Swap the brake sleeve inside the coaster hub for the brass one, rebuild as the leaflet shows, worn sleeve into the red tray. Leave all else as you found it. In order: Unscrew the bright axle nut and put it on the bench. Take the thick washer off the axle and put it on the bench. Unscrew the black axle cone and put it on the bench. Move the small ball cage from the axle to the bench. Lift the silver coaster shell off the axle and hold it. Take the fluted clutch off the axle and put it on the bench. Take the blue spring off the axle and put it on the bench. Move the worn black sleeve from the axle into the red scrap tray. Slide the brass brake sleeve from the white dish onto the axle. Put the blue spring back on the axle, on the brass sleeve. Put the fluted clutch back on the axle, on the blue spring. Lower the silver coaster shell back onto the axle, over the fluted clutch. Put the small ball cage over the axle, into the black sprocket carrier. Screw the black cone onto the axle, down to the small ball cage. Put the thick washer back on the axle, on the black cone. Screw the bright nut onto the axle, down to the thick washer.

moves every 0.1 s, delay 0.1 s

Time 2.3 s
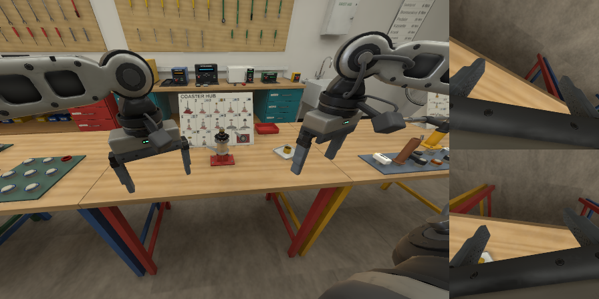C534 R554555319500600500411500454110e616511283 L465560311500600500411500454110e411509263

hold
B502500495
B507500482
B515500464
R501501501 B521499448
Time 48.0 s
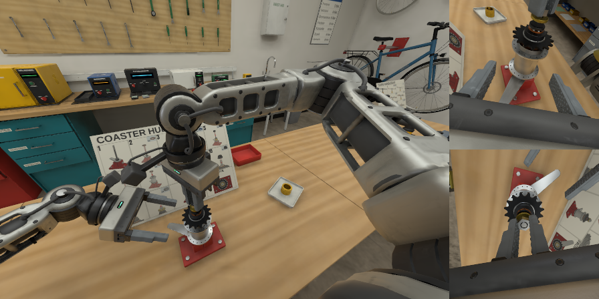C534 R485571302500600500415500552016e552514328 L469586303593537506506500400080e388559234

R500499500500443500500
R500498500500443500500
R500498500500443500500
R500497500500443500500
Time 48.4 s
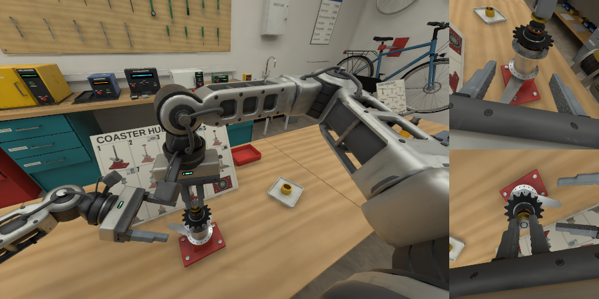C534 R485571302500600500404500472016e552517328 L469586303593537506506500400080e388559234

R501497500500443500500e498503500
R501499500500443499500
R500500500500447500500
R500500500500466500500
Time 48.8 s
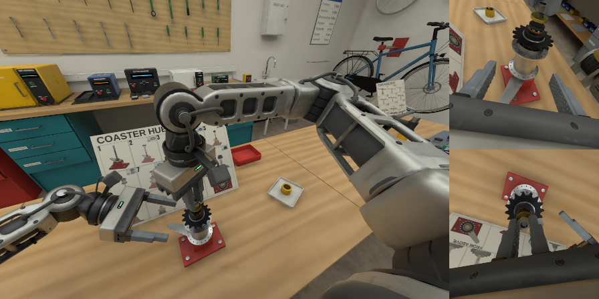C534 R485570302500600500456500410016e552520329 L469586303593537506506500400080e388559234

R500500500500487500500
hold
hold
R500491500
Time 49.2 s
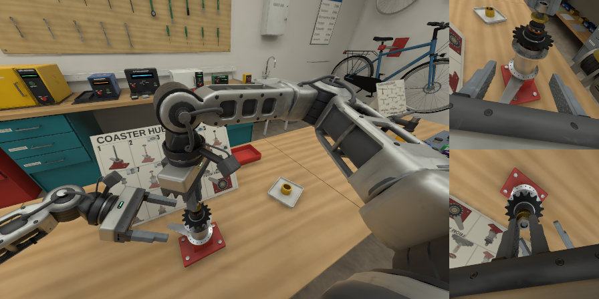C534 R485570302500600500475500403016e551521329 L469586303593537506506500400080e388559234

R501482501
R506480507500503500500
R513483516500507500500
R521491527500512500500e530497497
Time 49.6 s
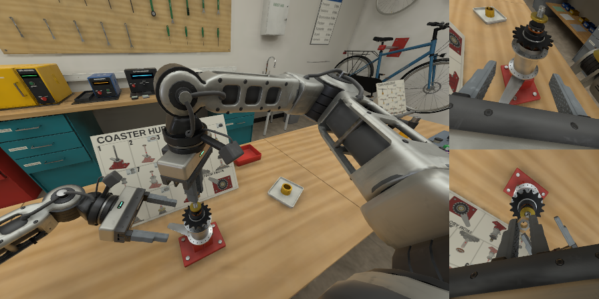C534 R487563306500600500470500405016e555518328 L469586303593537506506500400080e388559234

R527500536501517500500e536501495
R529510539500520500500
R529518537500522499500
R525529531500524499500
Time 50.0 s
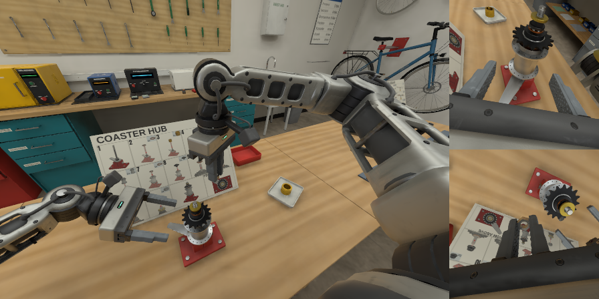C534 R499566321500600500445500417016e570521326 L469586303593537506506500400080e388559234

R519538525501525500500
R513545517501524500500
R507549510500522500500
R503551504500521500500e503517500
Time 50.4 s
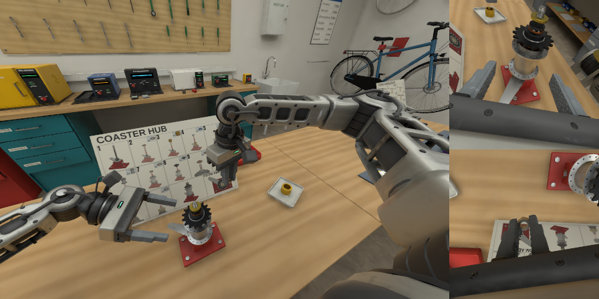C534 R505581329500600500422500438016e576527325 L469586303593537506506500400080e388559234

R501551501501519500500
R500550500501515500500
R499548500500510501500
R500538500500505501500
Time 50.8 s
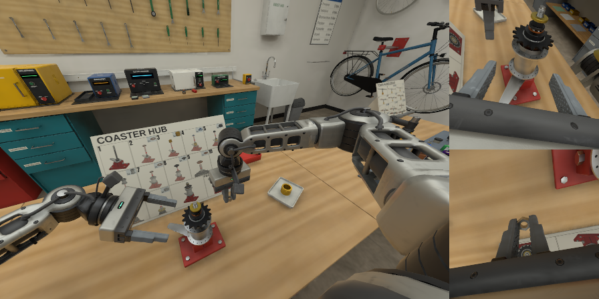C534 R505604329501600500409501459016e576536325 L469586303593537506506500400080e388559234

R500528499
R500519500
R500514500
R500507500
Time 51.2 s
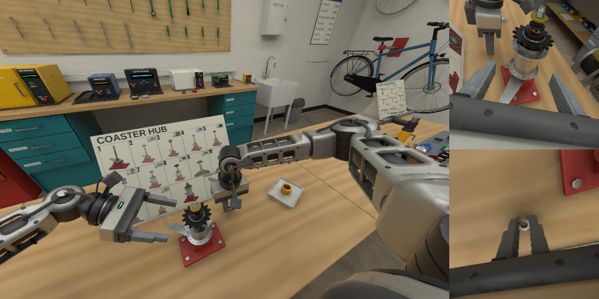C534 R505615329500600500408500462016e575542325 L469586303593537506506500400080e388559234

R500502500500500500514
hold
hold
hold
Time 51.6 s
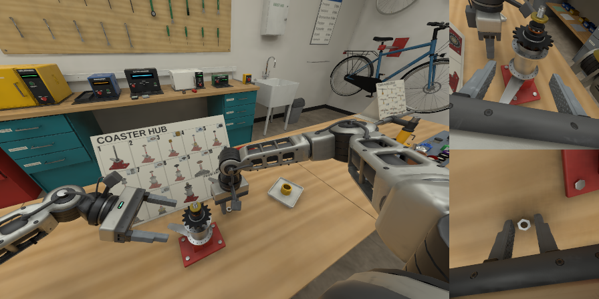C534 R505616329500600500408500462030e575542325 L469586303593537506506500400080e388559234

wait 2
R500489500
R500477500500500500508
R500463500
R500454500
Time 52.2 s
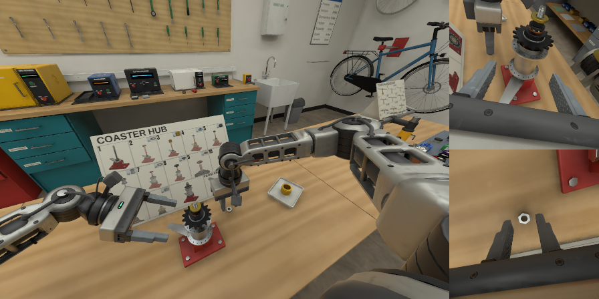C534 R505610329500600500408500462039e575540325 L469586303593537506506500400080e388559234

R500448500e502476501
R499447499
R498447497
R496448495
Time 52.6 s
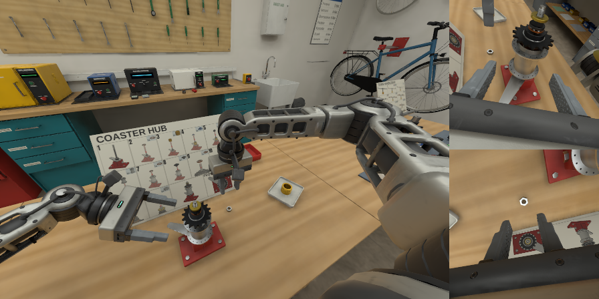C534 R505587329500600500408500462038e577531325 L469585303593537506506500400080e388559234

R491451489
R485456481
R478465472
R473474465e469481506
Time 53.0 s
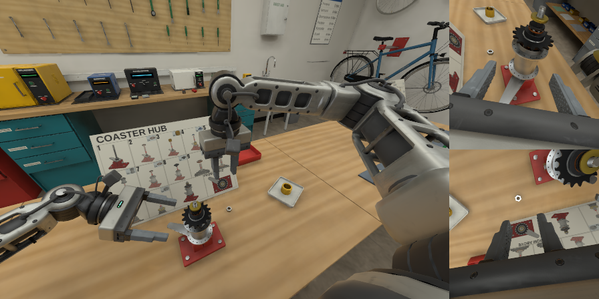C534 R499565321500600500408500462038e570521326 L469585303593537506506500400080e388559234

R470485461e463482505
R470495461
R475508468
R482517477
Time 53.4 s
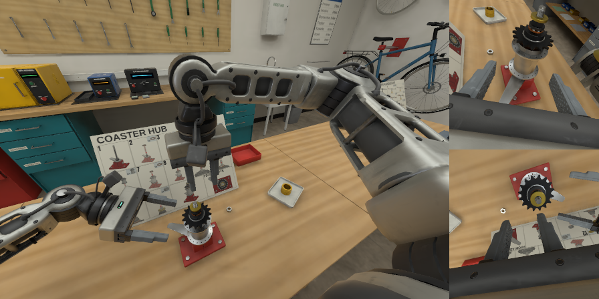C534 R487563306500600501408501462038e555516328 L469586303593537506506500400080e388559234

R491521488
R497519496
R500517499
R500513500
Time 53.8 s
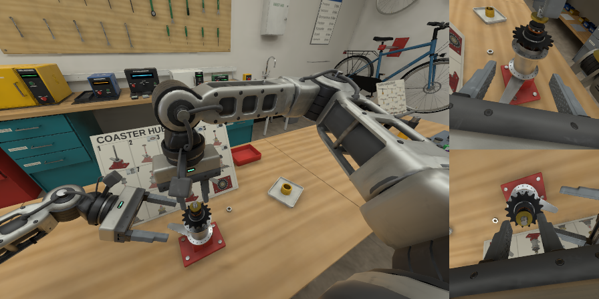C534 R485571302500600500408500462038e551519329 L469586303593537506506500400080e388559234

R500507501
hold
hold
R500500500500500500475
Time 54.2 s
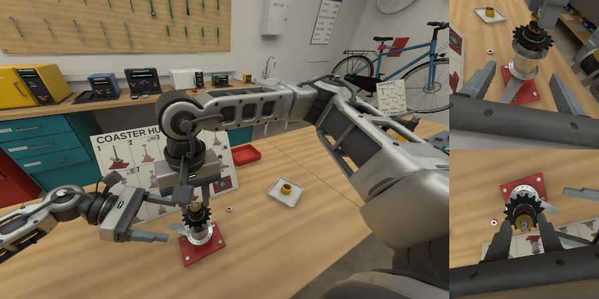C534 R485573302500600500408500462038e552520329 L469586303593537506506500400080e388559234

hold
hold
hold
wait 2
R500491500
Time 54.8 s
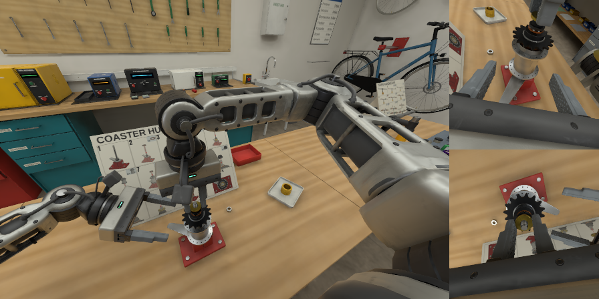C534 R485573302500600500408500462025e552520329 L469586303593537506506500400080e388559234

R500482500
R500476500
R503477502
R514483514
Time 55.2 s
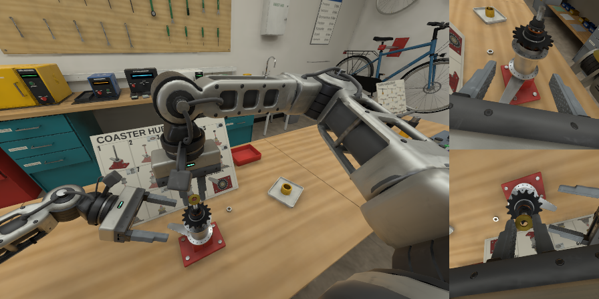C534 R485564303500600500408500462025e552517328 L469586303593537506506500400080e388559234

R527492527e535501497
R535500534e545506495
R537506535e544508492
R535515534
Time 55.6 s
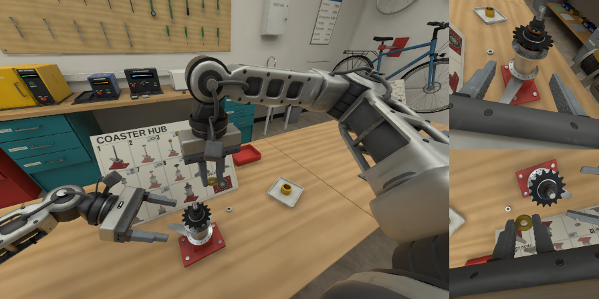C534 R498563316500600500408500462025e569519326 L469586303593537506506500400080e388559234

R533522532
R529530528
R525537524
R520542520
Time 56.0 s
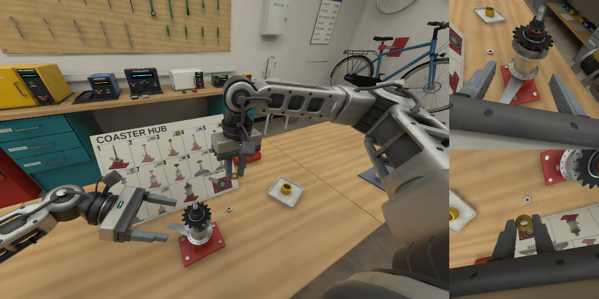C534 R510575328500600500408500462025e582526322 L469586303593537506506500400080e388559234

R516546516
R513548514
R511548512
R509548509e505513497
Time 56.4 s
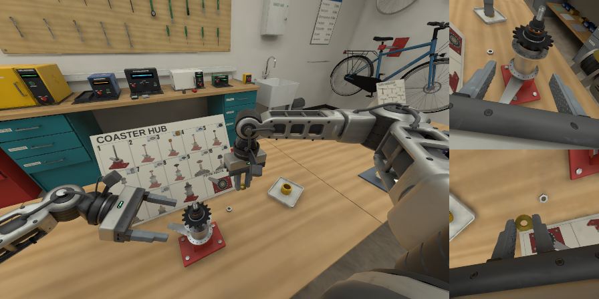C534 R517595334500600500408500462025e587534320 L469586303593537506506500400080e388559234

R507546506e500512499
R504538503
R501528501
R500519501
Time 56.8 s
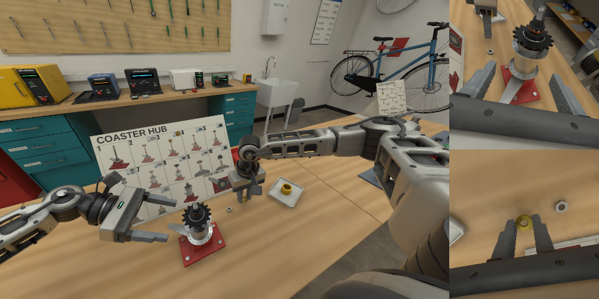C534 R519612336500600500408500462025e587539320 L469586303593537506506500400080e388559234

R500513500
R500507500
R500503500500500500513
hold
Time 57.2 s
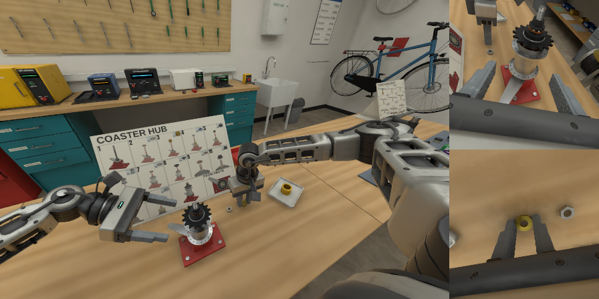C534 R519616336500600500408500462029e586540320 L469586303593537506506500400080e388559234

hold
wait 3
R500489500
R500477500500501500494
R498465498500503500500
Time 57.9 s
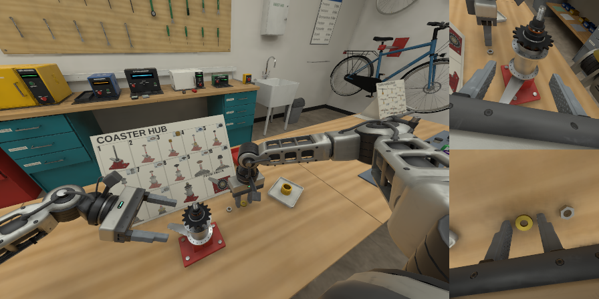C534 R519613336500600500408500462037e587539320 L469586303593537506506500400080e388559234

R496459497500510500500
R495460495500528500500
R494465494500546500500e498487502
R492465492500554500500e495487504
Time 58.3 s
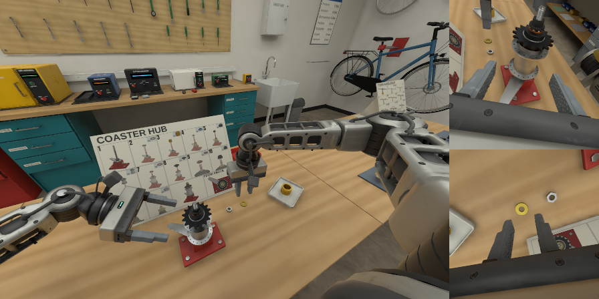C534 R517598335500600500402500480032e588535320 L469586303593537506506500400080e388559234

R491463491499556500500e494486503
R490463490499557500500
R490465490500557500500
R488469489500556500500
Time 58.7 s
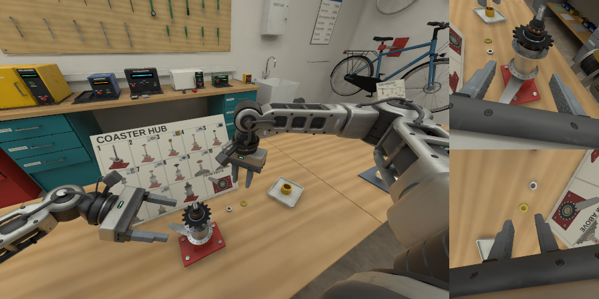C534 R513581330500600500425500566032e584528321 L469586303593537506506500400080e388559234

R487472488500556500500
R485476486500557500500e486483505
R484478484500558500500
R480480481500558500500
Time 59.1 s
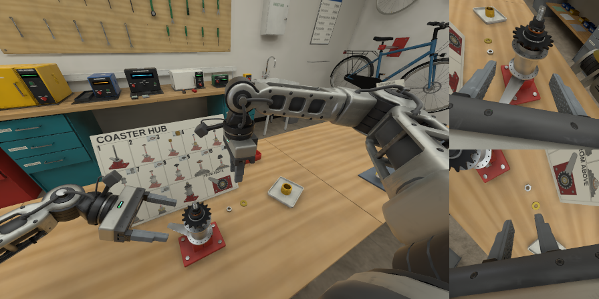C534 R507569325500600501497500600032e578521324 L469586303593537506506500400080e388559234

R477482478500557501500
R476487476500557501500
R475490475500557500500
R473494473499557500500e469481503
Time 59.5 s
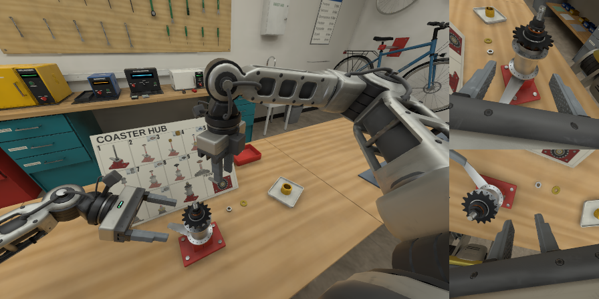C534 R499563317500600501565499576032e570517325 L469586303593537506506500400080e388559234

R472498473499556500500e468480501
R476502477500553500500
R482507483500550500500
R489516489500547501500
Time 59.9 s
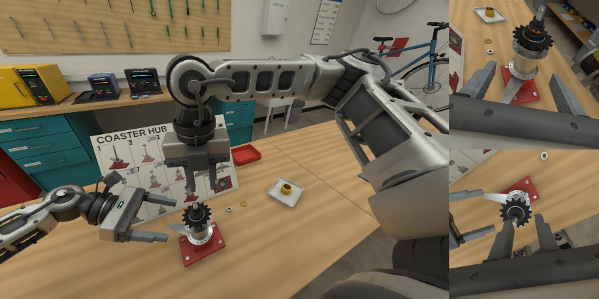C534 R487562305501600500600499498032e555509326 L469586303593537506506500400080e388559234

R493523493500543501492
R497522497500531500500
R499516499500518500500
R500513500500508501500
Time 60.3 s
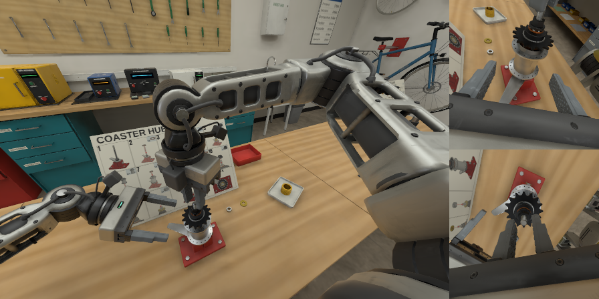C534 R485571302501600500585500447024e552510327 L469586303593537506506500400080e388559234

R501512500
R500507500500500500500
R500502500500500500476
hold
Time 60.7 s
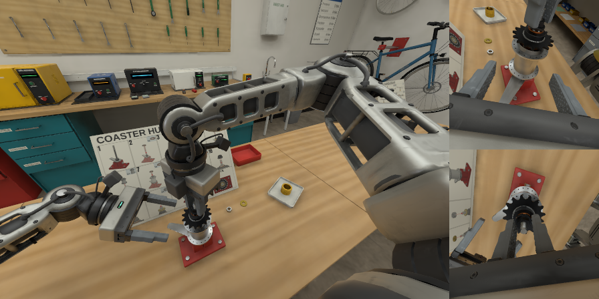C534 R485575302500600500582500443024e552512327 L469586303593537506506500400080e388559234

hold
hold
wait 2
R500500500500476499500
R500500500500452499500
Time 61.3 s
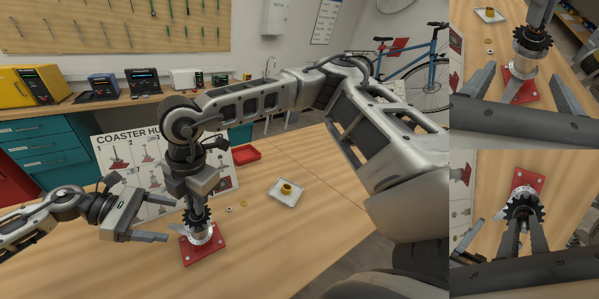C534 R485575302500600500584500446016e552512327 L469586303593537506506500400080e388559234

R500500500500441500500e499505501
R500500500500441500500
R500500500500441500500
R500500500500441500500
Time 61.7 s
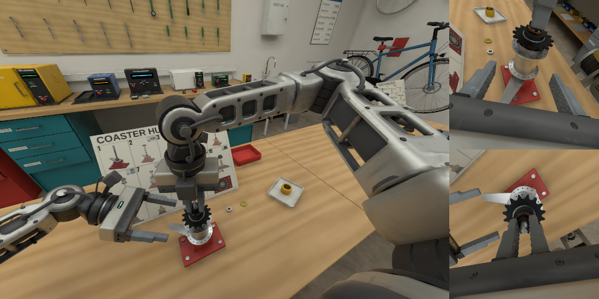C534 R485575302500600500599500516016e552514328 L469586303593537506506500400080e388559234

R501500500500441500500
R501500500500441500500
R501500500500441499500e500504501
R500500500500441499500
